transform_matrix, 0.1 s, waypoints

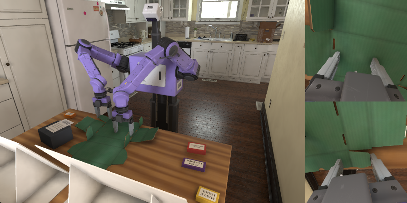R 424 -175 36, 0 6 -100, 12 -99 -6, 71. L 494 4 15, 1 0 -100, 13 -99 0, 80. Base. Camera 1225 524 582, -83 -39 -41, -42 91 -1
right matrix: 0.992 0.123 0.003 0.424 0.122 -0.991 0.060 -0.175 0.011 -0.059 -0.998 0.036; gripper: 0.071
left matrix: 0.992 0.127 0.010 0.494 0.127 -0.992 0.001 0.004 0.010 0.000 -1.000 0.015; gripper: 0.080
base: 0.000 0.000 0.000

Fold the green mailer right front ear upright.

right matrix: 0.992 0.124 -0.002 0.425 0.124 -0.990 0.067 -0.164 0.006 -0.067 -0.998 0.046
left matrix: 0.992 0.126 0.004 0.493 0.126 -0.992 -0.001 0.004 0.004 0.001 -1.000 0.002
